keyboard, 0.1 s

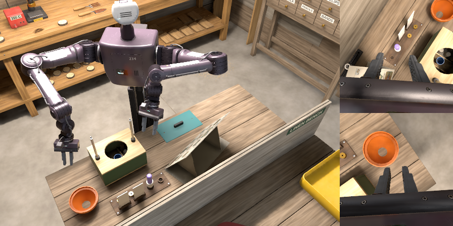R -516 1236 825, -7 90 -42, -99 -10 -4, 22. L -109 1098 914, -14 87 -48, -88 12 46, 49. Base. Camera 2231, -1 73 68, 100 1 0

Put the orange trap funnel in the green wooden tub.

R> a3 f21 s10 i1 e2 l1
